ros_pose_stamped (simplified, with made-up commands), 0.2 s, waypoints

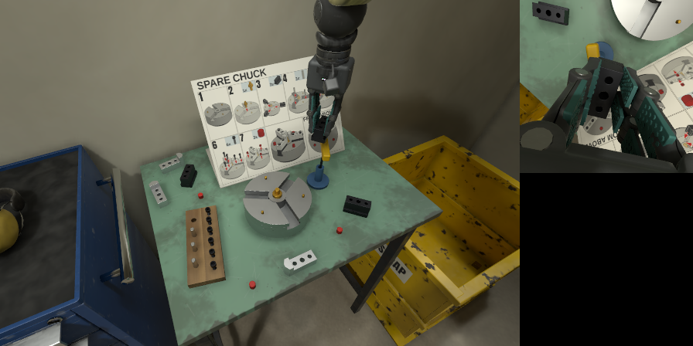R 675 -331 215, -1 1 -100, 84 54 0, 24. Camera 297 52 582, 61 -34 -71, -52 -85 -4
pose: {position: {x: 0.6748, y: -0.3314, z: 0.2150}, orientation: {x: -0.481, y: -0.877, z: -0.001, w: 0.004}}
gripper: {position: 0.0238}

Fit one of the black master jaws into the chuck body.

pose: {position: {x: 0.6850, y: -0.2977, z: 0.1825}, orientation: {x: -0.489, y: -0.873, z: -0.005, w: 0.003}}
gripper: {position: 0.0000}
